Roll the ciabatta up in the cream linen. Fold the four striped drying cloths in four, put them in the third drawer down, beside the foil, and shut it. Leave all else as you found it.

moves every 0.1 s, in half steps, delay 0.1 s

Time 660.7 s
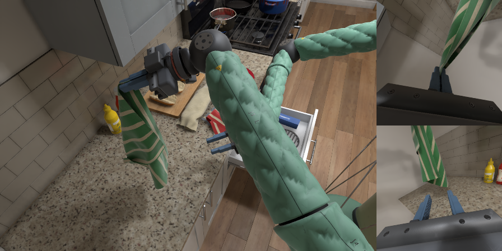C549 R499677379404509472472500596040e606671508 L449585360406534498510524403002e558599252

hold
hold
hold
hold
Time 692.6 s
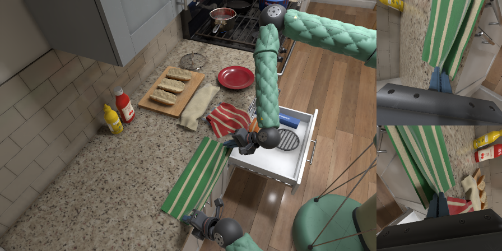C549 R518722411428561533450422537002e577625501 L474723330434561543554579470002e594679212

hold
hold
hold
hold
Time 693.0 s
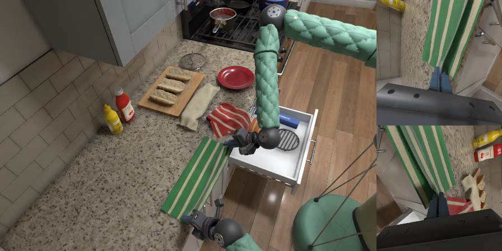C549 R518723411428561533450422537002e577625501 L473723330434561543554579470002e594679212

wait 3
L502498501
hold
L506498500
L509496499
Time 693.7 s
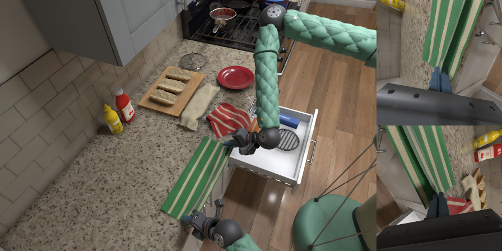C549 R518723411428561533450422537002e577625501 L474723330434561543554579470002e594679212

L511496499
L511498499
L511498497
L509498497
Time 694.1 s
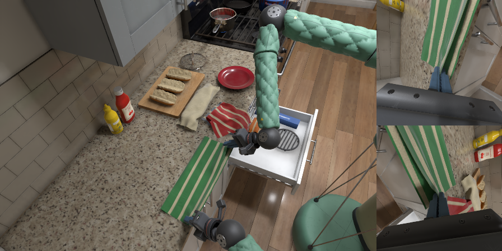C549 R518722411428561533450422537002e577625501 L476723329433561543553579470002e595679211

L507498498
hold
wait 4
L501498503
L501500503
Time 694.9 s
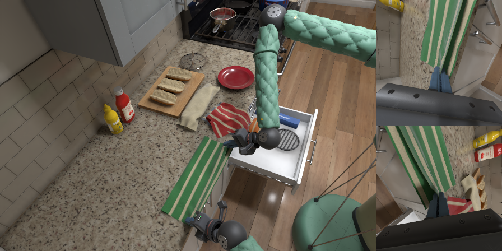C549 R518722411428561533450422537002e577625501 L476723329434561543554579470002e596679210

L501502503
L501500503
L501500503
L501502503
L501496503
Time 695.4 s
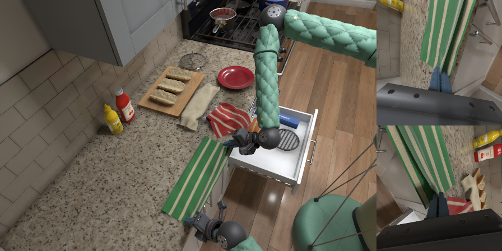C549 R518722411428561533450422537002e577625501 L476724329433561543553579470002e596679210

L502496501
hold
hold
hold
hold
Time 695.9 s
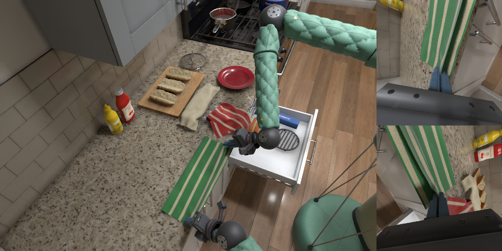C549 R518722411428561533450422537002e577625501 L476724329434561543553579470002e596679210

hold
L506498502
L508500501
L509500499
L509498497
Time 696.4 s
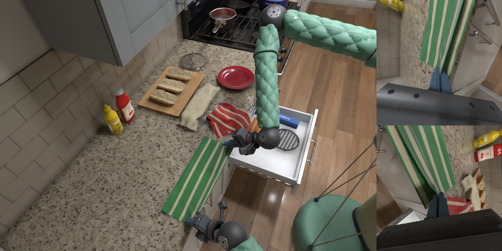C549 R518722411428561533450422537002e577625501 L477724329433561543553579470002e597679210

L509500497
L509500497
L511498497
L511500499
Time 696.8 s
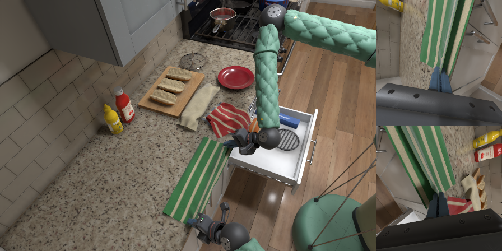C549 R518722411428561533450422537002e577625501 L478724327433561543553579470002e598679209

hold
L504498501
hold
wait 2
R509496499 L501496503
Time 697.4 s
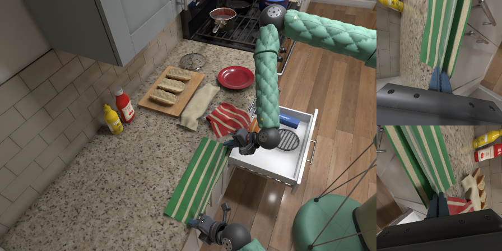C549 R518723411428561533450422537002e577625501 L479724327433561543553579470002e598679208

R516496495 L501494503
R520496492 L501490503
R519496493 L503488503
R514496496
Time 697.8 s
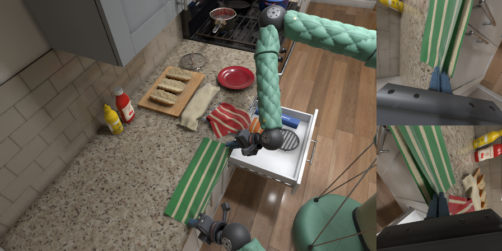C549 R522722410428561533450422537002e577625500 L479723327434561543554579470002e598678208

hold
hold
R501498503
R501498503500500500513 L502496501500500500513
hold
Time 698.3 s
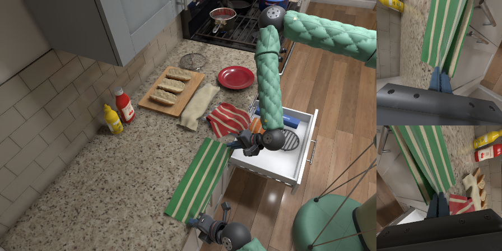C549 R522722409428562533450422537004e577625500 L479723327434561543554579470002e598678208

hold
hold
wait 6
R507494498 L506494500
R512490495 L511488497
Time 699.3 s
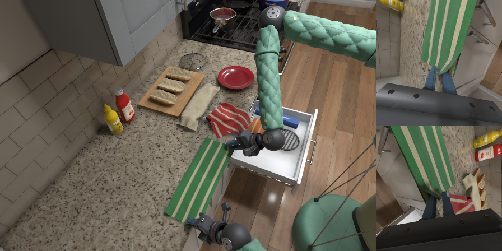C549 R522722409428561533450422537015e577625500 L479723327434561543554579470015e598678208

R517484493 L517482493
R521480492 L522478490
R524476491e495488490 L525478489
R525474489 L526478491
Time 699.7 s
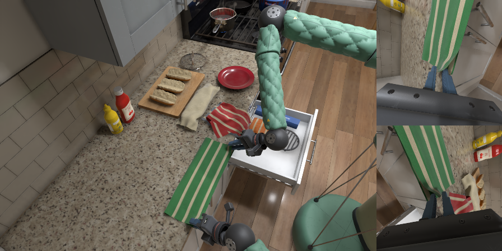C549 R526718407428561533450422537015e576623499 L483719325434561543554579470015e601676205

R522472490 L524478491
R522472490 L524478491
R520474492 L521478492
R517474493 L521480492
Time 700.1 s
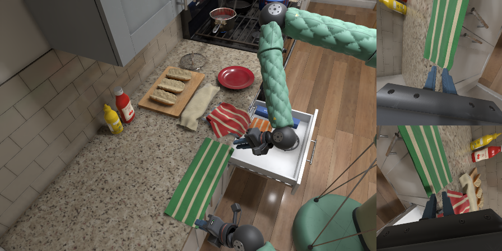C549 R530713405428561533450422537015e576621498 L487715323434561543554579470015e605673201

R514478496 L517484493
R511484497 L512488495
hold
hold
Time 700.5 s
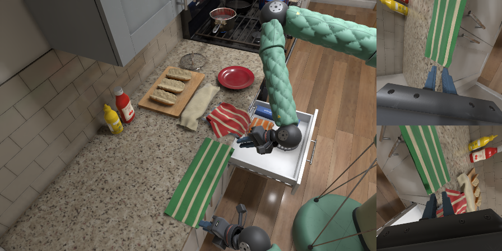C549 R533710404428561533450422537015e576619498 L490713321434561543554579470015e607672199

R501498503
hold
hold
R498490499501496496529 L506498502501498504540
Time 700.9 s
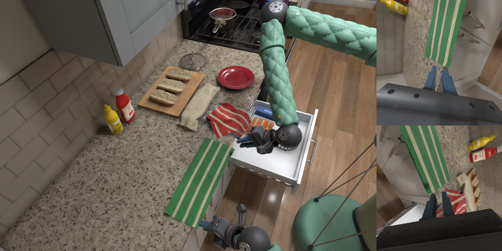C549 R533710404428561533450422537015e576619498 L490713321434561543554579470015e607672199

R492482498503492490500 L508502501502498507540
R485474495505488483500e506468496 L509506499505498510540
R477468493509484478500 L509508499506498514537
R474464490510482474500 L509510499507498517500
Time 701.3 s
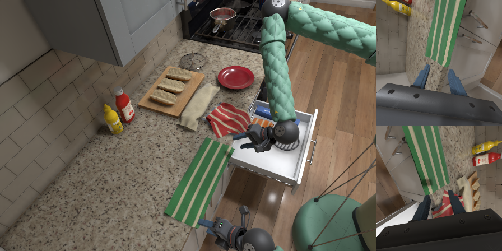C549 R529705402433568530438427529044e578612498 L492715321429555544548584474060e610675198

R471464486510480474500 L509510499508496520500
R469466486510480474500 L509512499508496520500
R469470486510480474500 L508512501508498520500
R466468483511480472500 L506510502508498520500
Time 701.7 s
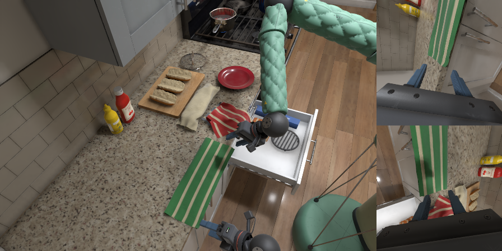C549 R522698399444578526422439513044e579604497 L493718320421541545536591480060e616684198

R466470483511480472500e490478472 L504510501507496517500
R464472480508478475500e490480472 L502510501507498517500
R463476478505474478500 L501510503508498515500
R457478476502472480500 L501512504508498515500
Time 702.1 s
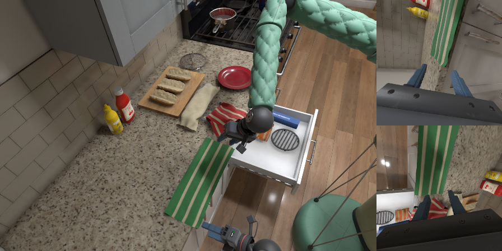C549 R513693394456587523411456494044e578599492 L493721320416529546525596486060e622696200

R454478475502472480500 L501512504506500514500
R453480470502472480500 L499514504506500513500
R452480466500472479500 L499514504506500513500
R454482466500472481500 L499512504506500513500
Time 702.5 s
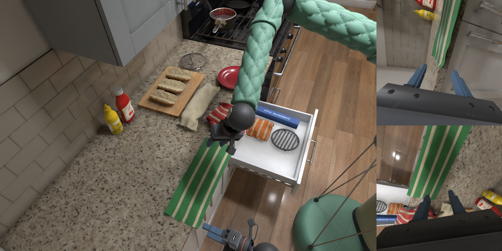C549 R502689387466593516408471474044e575600487 L492724320414518547515598491060e628708204

R452484466502470482500e472518451 L499510504506500513500
R454484466502472482500e470518444 L496506505506500513500
R456482467502472480500 L497502503506500513500e519560540
R458486468502472480500 L496500505507500511500
